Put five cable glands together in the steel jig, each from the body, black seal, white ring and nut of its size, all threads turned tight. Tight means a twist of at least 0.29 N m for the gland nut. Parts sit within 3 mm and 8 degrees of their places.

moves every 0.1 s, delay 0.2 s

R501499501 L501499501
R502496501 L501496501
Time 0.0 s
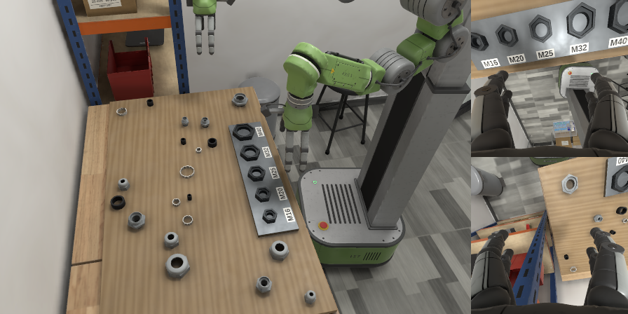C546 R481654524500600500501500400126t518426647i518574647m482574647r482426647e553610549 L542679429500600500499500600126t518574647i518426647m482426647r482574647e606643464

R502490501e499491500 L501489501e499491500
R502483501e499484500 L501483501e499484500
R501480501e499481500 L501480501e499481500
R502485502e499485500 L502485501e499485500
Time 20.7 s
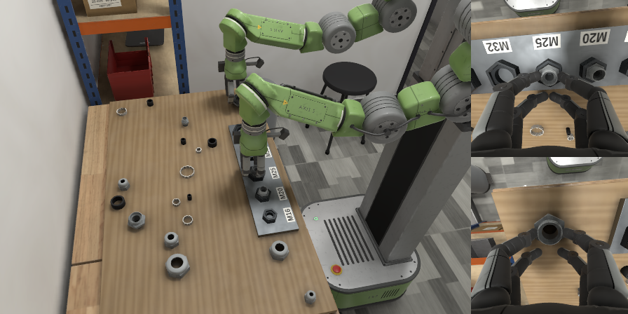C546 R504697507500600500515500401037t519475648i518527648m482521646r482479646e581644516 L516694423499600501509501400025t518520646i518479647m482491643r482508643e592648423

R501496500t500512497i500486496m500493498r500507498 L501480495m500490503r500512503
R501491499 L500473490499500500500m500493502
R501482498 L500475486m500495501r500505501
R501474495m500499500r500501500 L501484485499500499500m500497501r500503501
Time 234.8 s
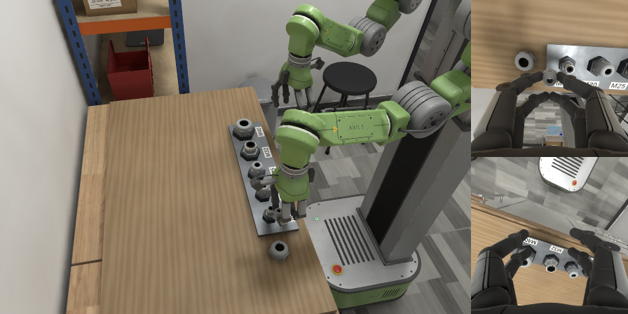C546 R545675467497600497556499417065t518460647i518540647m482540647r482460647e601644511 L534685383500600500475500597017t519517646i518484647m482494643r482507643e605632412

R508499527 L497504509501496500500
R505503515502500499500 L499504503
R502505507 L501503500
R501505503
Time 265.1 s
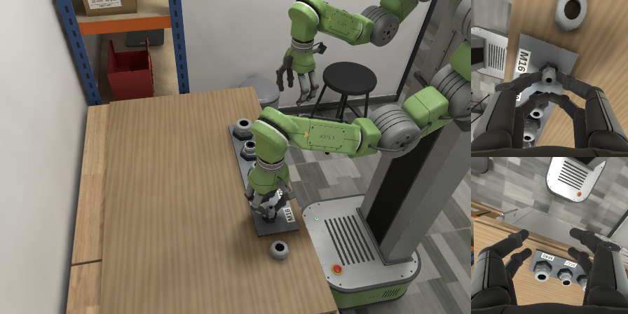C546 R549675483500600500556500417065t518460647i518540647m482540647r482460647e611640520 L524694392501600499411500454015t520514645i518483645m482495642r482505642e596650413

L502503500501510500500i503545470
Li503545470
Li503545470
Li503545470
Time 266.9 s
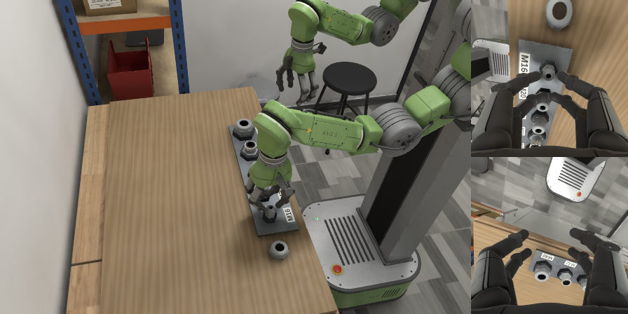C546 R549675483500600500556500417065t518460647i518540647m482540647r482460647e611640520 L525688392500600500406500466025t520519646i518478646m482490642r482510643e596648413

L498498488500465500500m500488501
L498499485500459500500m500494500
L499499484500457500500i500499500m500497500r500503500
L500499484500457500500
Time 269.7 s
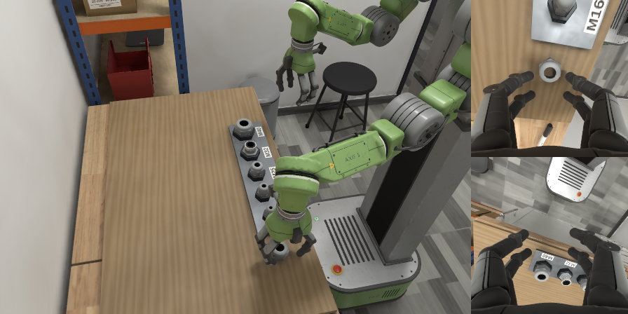C546 R549675483500600500556500417065t518460647i518540647m482540647r482460647e611640520 L533694361501600500595500532050t518533647i518467646m482468646r482533646e597633402

L501507501
L501508501
L501510501
L501511501
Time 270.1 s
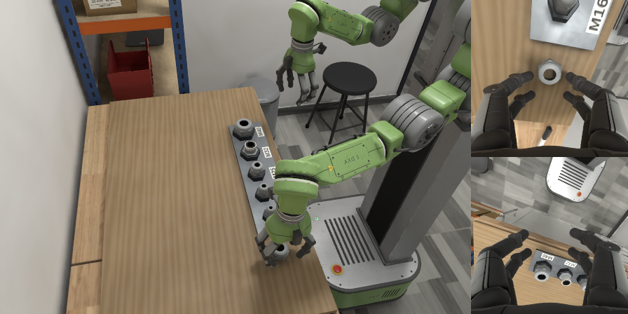C546 R549675483500600500556500417065t518460647i518540647m482540647r482460647e611640520 L533696361501600500594499533050t518533647i518467646m482468646r482533646e597634402

L501508500
L501505501t500497500i500503500m500502500r500498500
L501503501t500491500i500508500m500508500r500492500
L501502501t500488500i500512500m500511500r500488500
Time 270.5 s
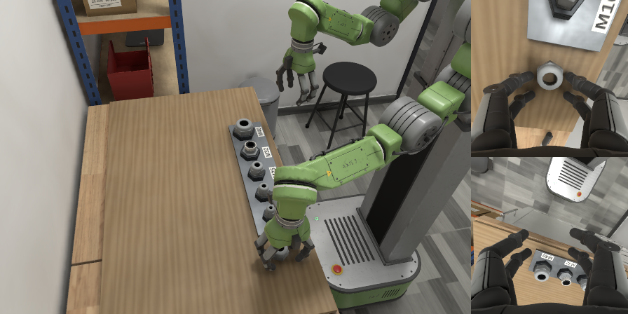C546 R549675483500600500556500417065t518460647i518540647m482540647r482460647e611640520 L533701361501600500594499533050t518533647i518467646m482468646r482532646e597636402

Lt500492500i500511500m500511500r500489500
Lt500498499i500505499m500502499r500497499
Lt500494497i500510497m500504498r500496498
Lt500491496i500514495m500507497r500493497
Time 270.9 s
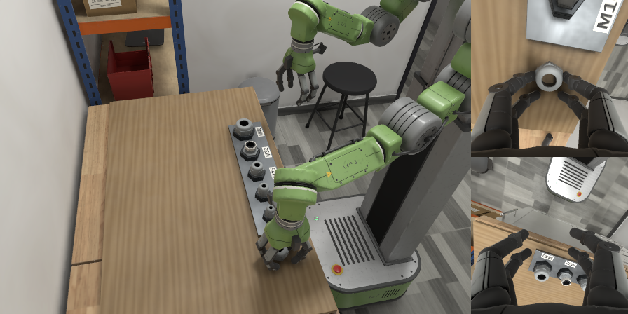C546 R549675483500600500556500417065t518460647i518540647m482540647r482460647e611640520 L533701361500600500594500533037t518526648i518473648m482478646r482522646e597636402

Li500512496
Lt500488497i500515496m500507498r500493498
hold
hold
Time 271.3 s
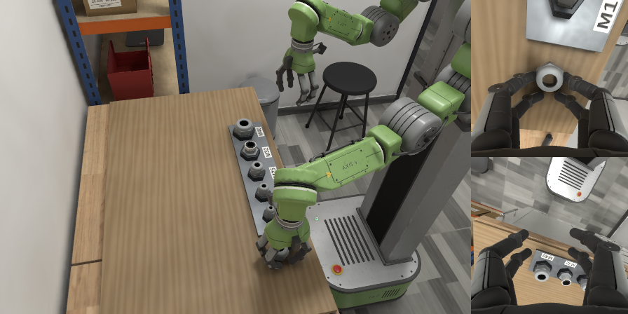C546 R549675483500600500556500417065t518460647i518540647m482540647r482460647e611640520 L533702361501600500594499533036t518526646i518474646m482484643r482516644e597636402

L501496501
L501491501
L500481501
L500472503500499500500
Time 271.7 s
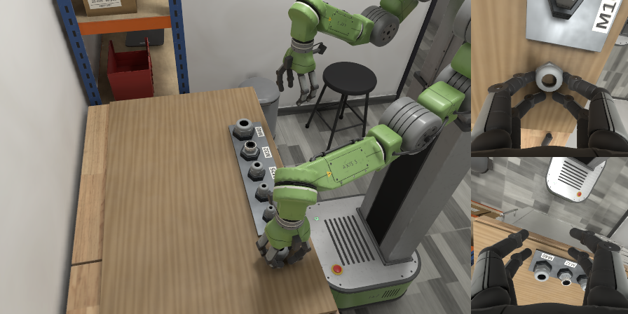C546 R549675483500600500556500417065t518460647i518540647m482540647r482460647e611640520 L533701361501600500594499533036t518525647i518473647m482487643r482513643e598636403

L499466510500496501500
L499468519500492500500
L498477534500486500500e504493513
L496487547500481500500e505503518
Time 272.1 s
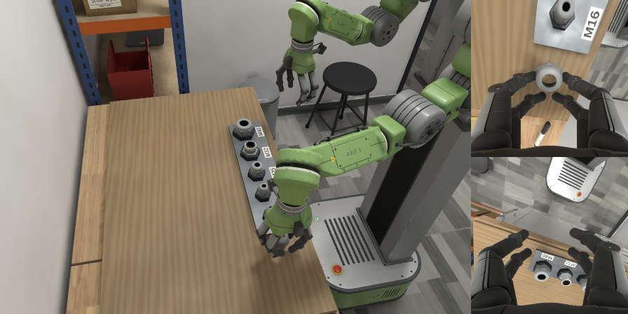C546 R549675483500600500556500417065t518460647i518540647m482540647r482460647e611640520 L532689363500600500593500537036t518525647i518473647m482487643r482512643e598632403

L494494557500478499500
L492497562501475499500
L492499565501474500500
L493500566501474500500
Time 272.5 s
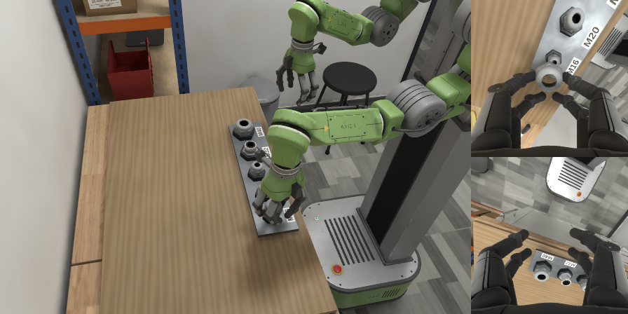C546 R549675483500600500556500417065t518460647i518540647m482540647r482460647e611640520 L530684383500600499579500561036t518525647i518473647m482487643r482512643e601631411

L493500566501474500500
L492500566501473500500
L491499566501473500500
L491499564501474500500
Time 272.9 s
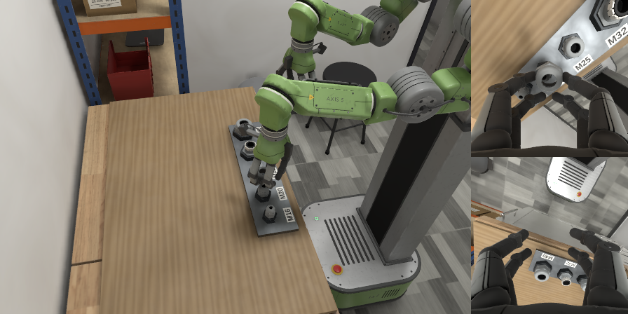C546 R549675483500600500556500417065t518460647i518540647m482540647r482460647e611640520 L526684410500600499551500586036t518525647i518473647m482487643r482512643e602628419

L492499558501477500500
L493500550500480501500
L495501535500486501500
L497503521501491500500
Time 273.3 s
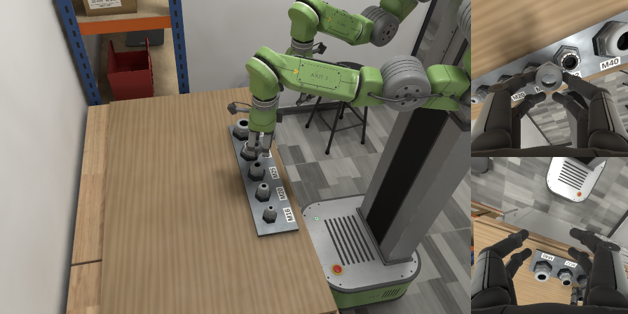C546 R549675483500600500556500417065t518460647i518540647m482540647r482460647e611640520 L522684435501600499519500598036t518525647i518473647m482487643r482512643e598626426

L499505509
L500505503
Le500525499
Le500528500
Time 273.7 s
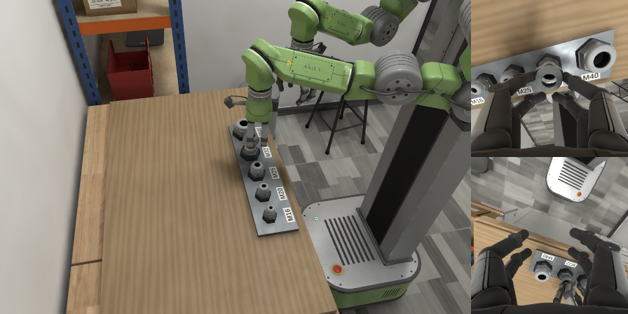C546 R549675483500600500556500417065t518460647i518540647m482540647r482460647e611640520 L520686444501600500508500600036t518525647i518473647m482487643r482512643e595624429

Le500528500
Le500523499
Le500524500
Le500524500
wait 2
L501501500
L501503500
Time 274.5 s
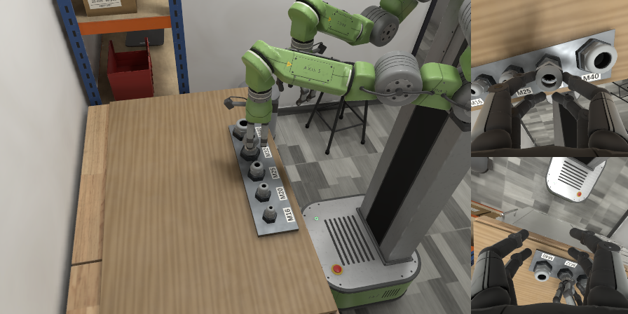C546 R549675483500600500556500417065t518460647i518540647m482540647r482460647e611640520 L520686444501600500508500600036t518525647i518473647m482487643r482512643e595625429

Re500499500 L501505500500500501500e501509500
L501507500
L502508500
L501507500
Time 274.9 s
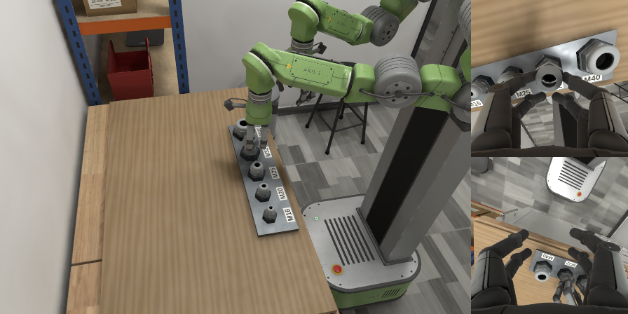C546 R549675483500600500556500417065t518460647i518540647m482540647r482460647e611640520 L520688444500600500508500600036t518525647i518473647m482487643r482512643e596626429

L501507500
L500506500
L501505500
L501504500
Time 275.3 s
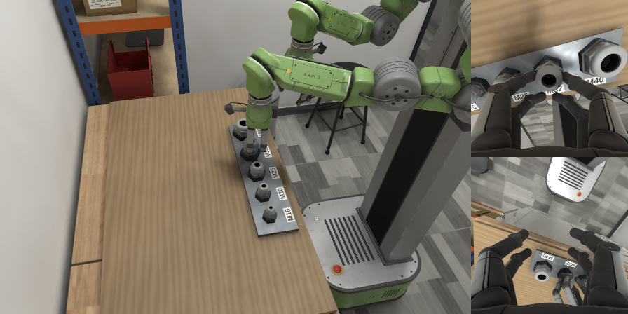C546 R549675483500600500556500417065t518460647i518540647m482540647r482460647e611640520 L520691444500600500508500600036t518525647i518473647m482487643r482512643e596629429

L501502500
L501501500
hold
hold
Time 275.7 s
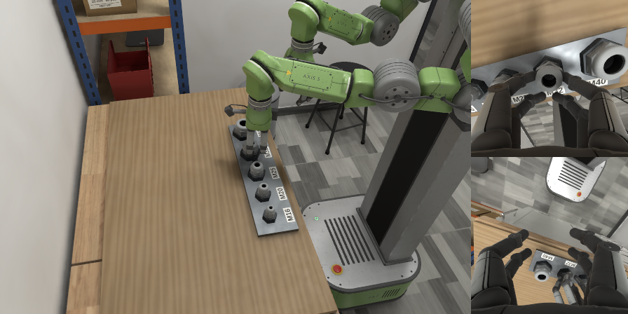C546 R549675483500600500556500417065t518460647i518540647m482540647r482460647e611640520 L520693444500600500508500600036t518525647i518473647m482487643r482512643e596629429

L501502499500505500500t500485496i500523493m500506498r500494498
L501502498500512500500t500483495i500526491m500509497r500491497
L501502496500524500500r500492497
L500502495499535499500t500483494
L498502494499547499500
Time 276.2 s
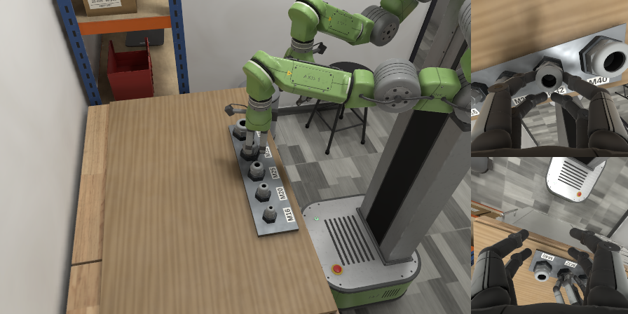C546 R549675483500600500556500417065t518460647i518540647m482540647r482460647e611640520 L520693443499600500515500599035t518525647i518473646m482491641r482508641e596630429

L496502493500555500500
L495502494500559500500
L494502495500561500500
L493502497499561500500
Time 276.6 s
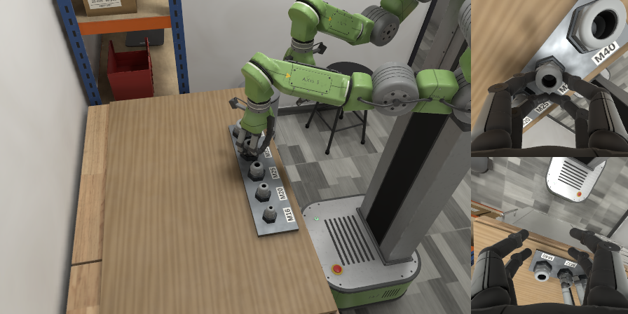C546 R549675483500600500556500417065t518460647i518540647m482540647r482460647e611640520 L519693441500600500569500572035t518525646i518474646m482493641r482506641e595632429

L492502499499560500500
L492502501499560500500
L493502503500560500500
L494502504500560500500
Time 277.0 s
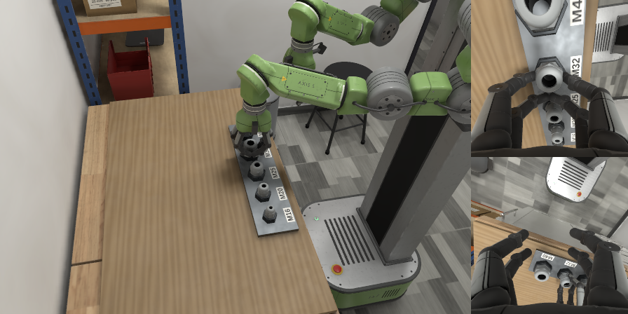C546 R549675483500600500556500417065t518460647i518540647m482540647r482460647e611640520 L516693439499600500600501494035t518525646i518474646m482493641r482506641e592635428

L495502506500560500500
L496502507499560500500
L498502508499560500500
L500502509500561500500
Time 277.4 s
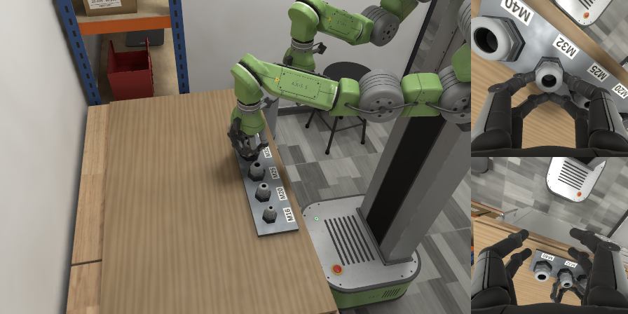C546 R549675483500600500556500417065t518460647i518540647m482540647r482460647e611640520 L512693441500600501562501421035t518525646i518474646m482493641r482506641e589637429

L501502509500561500500
L503503509500560500500
L505502508500560500500
L507502507501560500500
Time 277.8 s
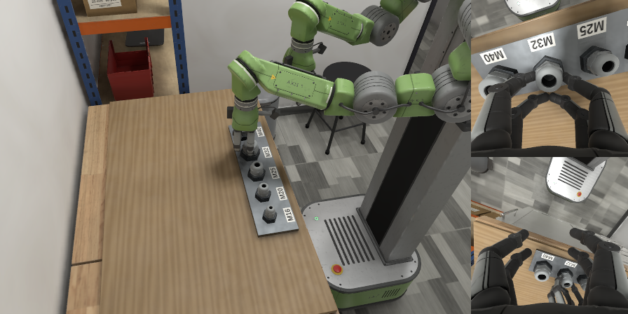C546 R549675483500600500556500417065t518460647i518540647m482540647r482460647e611640520 L511693444500600500481500402035t518524646i518473646m482493641r482506641e587639431

L508503506501561500500
L509503504500561500500
L510503503500561500500
L511503500500560500500
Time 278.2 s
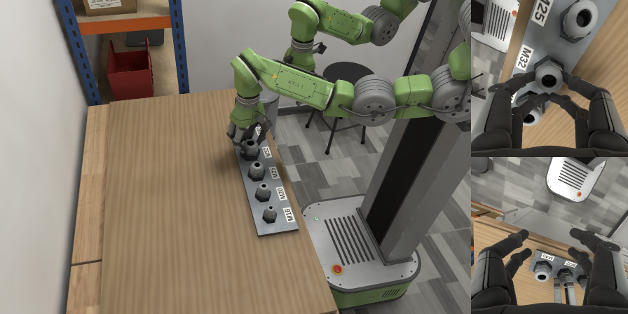C546 R549675483500600500556500417065t518460647i518540647m482540647r482460647e611640520 L513693447500600500414501449035t518524646i518473646m482493641r482506641e587643432

L510503499501559500500
L509503497501553500500
L508502497500544500500
L505503497500531499500
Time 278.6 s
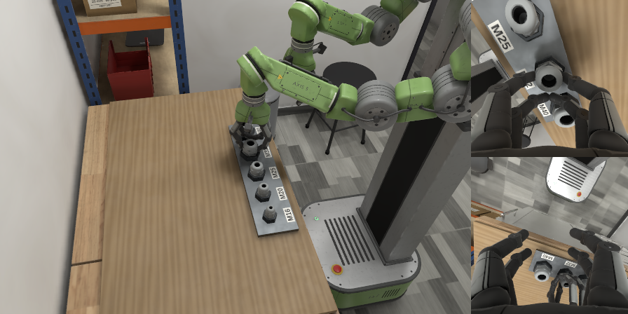C546 R549675483500600500556500417065t518460647i518540647m482540647r482460647e611640520 L517693448500600500405500531035t518524646i518473646m482493641r482506641e590647432

L504503498500520499500
L503502499500511499500
hold
hold
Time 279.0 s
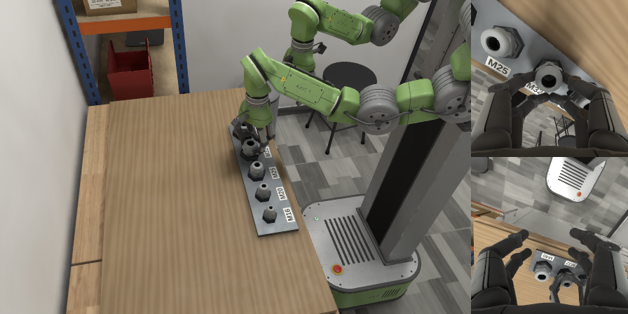C546 R549675483500600500556500417065t518460647i518540647m482540647r482460647e611640520 L519693447500600500430500571035t518524646i518473646m482493641r482506641e591649431

Lt500488497i500520494m500502499r500498499
Lt500496499i500507499m500501500r500499500
L501501500t500501500i500499500m500499500r500501500
L501500500500499500500t500501500i500499500
L501499500500496500500t500502500i500498500m500498500r500502500
L500498501501490500500t500502500i500498500m500497500r500503500
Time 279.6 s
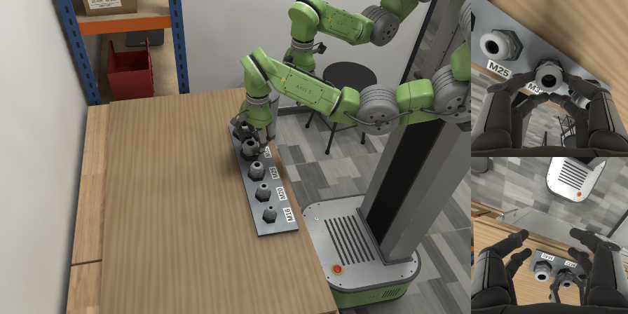C546 R549675483500600500556500417065t518460647i518540647m482540647r482460647e611640520 L519693447500600499432501573038t518526646i518472647m482493641r482507641e591649431

L499497502501477500500t500505500i500495500m500491502r500509502
L497496503500464500500t500507500i500493500m500481504r500519504
L495497503499452500500t500505500i500495500m500481504r500519504
L493497502500443500500t500502500i500499500m500485503r500515503
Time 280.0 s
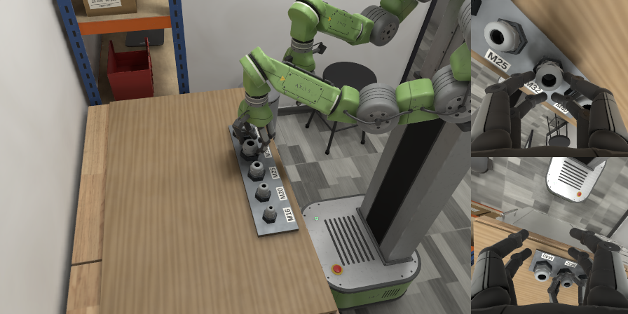C546 R549675483500600500556500417065t518460647i518540647m482540647r482460647e611640520 L518693448500600500417500555046t518530647i518468647m482487642r482513642e591648431

L492497500500438500500i500502500m500491502r500509502
L492497498500438501500r500505501
L492498496500438501500
L494499494500438500500
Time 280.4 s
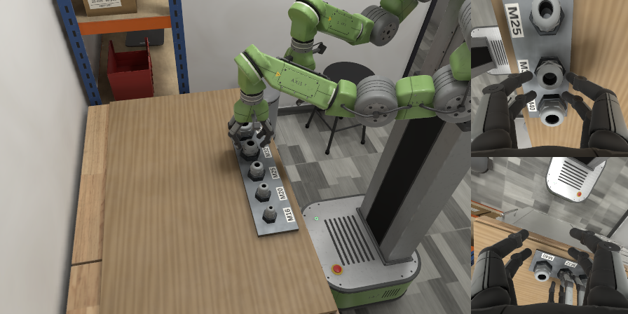C546 R549675483500600500556500417065t518460647i518540647m482540647r482460647e611640520 L515692448501600500402501478051t518533647i518466647m482469646r482531646e589643432

L495499493500438500500m500499500r500501500
L497499492500438500500
L498499491500438500500e498494497
L500499491500438500500
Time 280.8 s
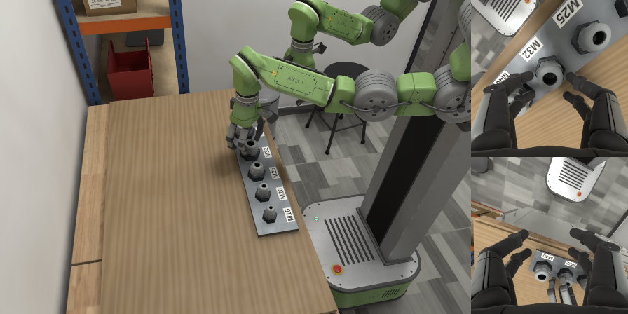C546 R549675483500600500556500417065t518460647i518540647m482540647r482460647e611640520 L512691446500600500456500410050t518533647i518467647m482468646r482532646e587638431

L502499491500438500500
L505499491500438500500
L507500492500438500500
L508500493500438500500
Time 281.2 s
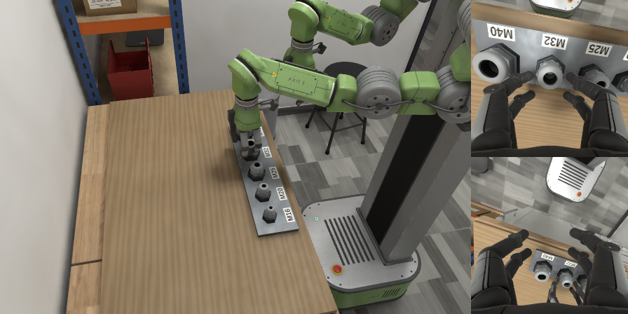C546 R549675483500600500556500417065t518460647i518540647m482540647r482460647e611640520 L512691442500600500542500409050t518533647i518467647m482467646r482533646e587635430

L509500495500438500500
L510499497500438500500
L510499499500438500500e508495499
L510499501500438500500e508501500
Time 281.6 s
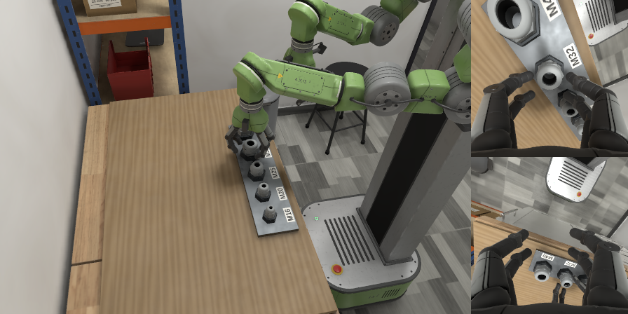C546 R549675483500600500556500417065t518460647i518540647m482540647r482460647e611640520 L515691440500600500597500476050t518533647i518467647m482467646r482533646e591632429

L510501504500438500500e507504500
L509501505500440500500e506504501
L507502506500446500500e504505501
L505502505500455500500t500497500i500503500m500503500r500498500e502502501
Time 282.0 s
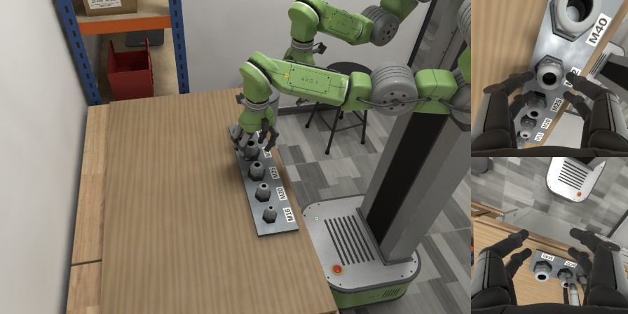C546 R549675483500600500556500417065t518460647i518540647m482540647r482460647e611640520 L518692440500600500580500561050t518533647i518467647m482467646r482533646e595631428

L503501504500468500500t500492500i500508500m500508500r500492500e501500501
L502500503500480500500t500488500i500512500m500512500r500488500e500500501
L502501502500490500500t500489500i500512500m500511500r500489500
Lt500497499i500506499m500505499r500496499
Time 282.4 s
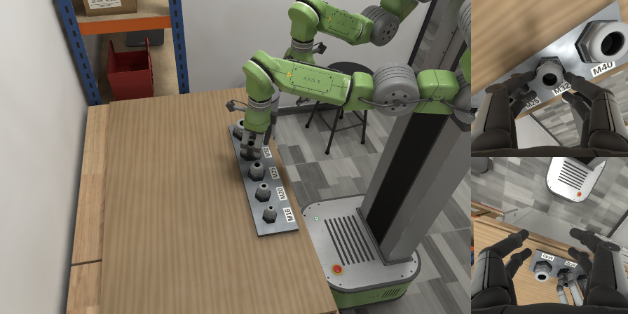C546 R549675483500600500556500417065t518460647i518540647m482540647r482460647e611640520 L520692442500600500534500594041t518528647i518471647m482472646r482529646e596632429

L501501500t500492496i500515494m500510496r500491496
L501502499t500485494i500524491m500516493r500484493
L501502499500505500500
L501502498500513500500t500481495i500525492m500512496r500487496
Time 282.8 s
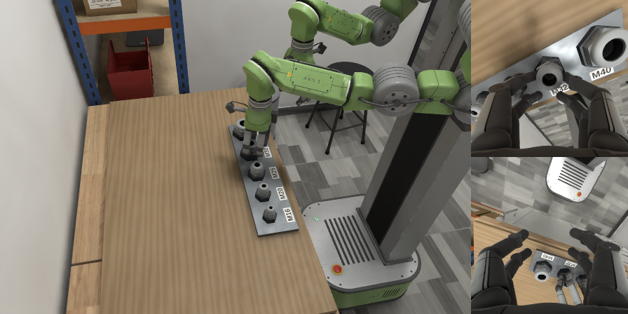C546 R549675483500600500556500417065t518460647i518540647m482540647r482460647e611640520 L520693443500600500529500596036t518526646i518474646m482483644r482518644e596632429

L500502496500525500500t500482494m500506498r500494498
L498501495500537499500m500504499r500496499
L496502494500549499500
L494502494500558500500
